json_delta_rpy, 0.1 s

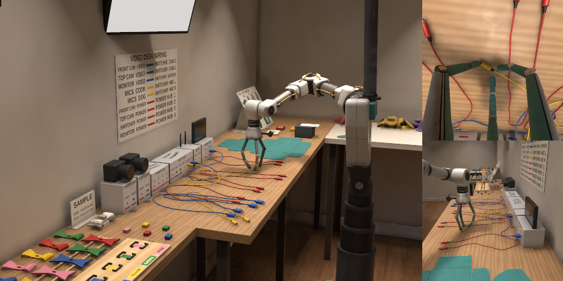R 524 -200 24, -1 -1 -100, 47 88 -1, 40, tips 0 -41 200, 17 10 199, -17 10 199. Base. Camera -155 2176 717, 35 -91 -22, -93 -36 0

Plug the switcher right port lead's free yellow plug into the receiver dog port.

{"arm": {"position": {"x": -0.2, "y": -0.2, "z": -1.7}}}
